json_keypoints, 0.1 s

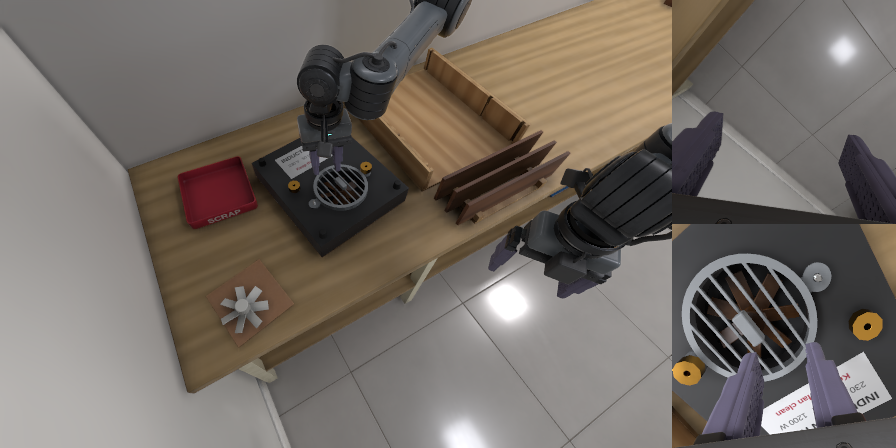R 358 -405 114, 1 -1 -100, 62 -78 1, 36. L 463 7 162, 0 0 -100, 0 100 0, 94. Base. Camera 764 -181 628, -46 -23 -85, -43 90 -1
{"right": {"points": [357.4, -404.7, 233.6, 341.0, -383.4, 113.4, 375.6, -427.2, 113.9]}, "left": {"points": [463.5, 6.6, 281.8, 463.4, 63.6, 161.8, 463.4, -50.4, 161.9]}, "base": [0.0, 0.0, 0.000]}

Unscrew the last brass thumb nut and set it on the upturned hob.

{"right": {"points": [339.1, -384.0, 234.6, 332.8, -356.9, 114.6, 344.8, -411.5, 114.7]}, "left": {"points": [463.3, 6.6, 281.8, 463.2, 63.6, 161.8, 463.2, -50.4, 161.8]}, "base": [0.1, 0.2, 0.000]}
